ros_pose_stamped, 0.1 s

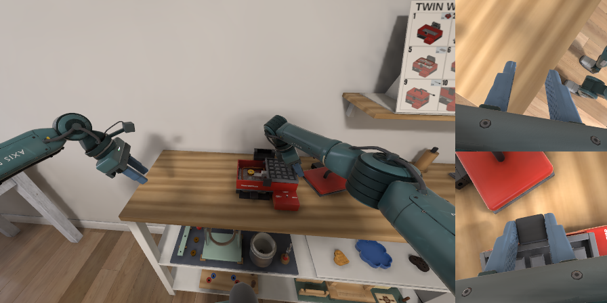R 620 -227 91, -1 -55 -84, -100 3 0, 31. L 485 296 156, 19 -45 -87, -92 -39 0, 36. Base. Head 4 36. Camera 118 6 522, 81 6 -58, 7 -100 0
right_pose: {position: {x: 0.6198, y: -0.2270, z: 0.0909}, orientation: {x: 0.668, y: -0.687, z: 0.201, w: 0.204}}
right_gripper: {position: 0.0315}
left_pose: {position: {x: 0.4849, y: 0.2960, z: 0.1561}, orientation: {x: 0.807, y: -0.534, z: 0.211, w: 0.141}}
left_gripper: {position: 0.0356}
base: {forward: 0.0000, left: 0.0000, turn_left: 0.000}
head: {pan: 0.073, tilt: 0.621}

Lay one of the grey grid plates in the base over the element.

right_pose: {position: {x: 0.6187, y: -0.2262, z: 0.0922}, orientation: {x: 0.674, y: -0.683, z: 0.199, w: 0.201}}
right_gripper: {position: 0.0003}
left_pose: {position: {x: 0.4845, y: 0.2959, z: 0.1566}, orientation: {x: 0.806, y: -0.534, z: 0.212, w: 0.140}}
base: {forward: 0.0002, left: -0.0002, turn_left: 0.000}
head: {pan: 0.073, tilt: 0.624}
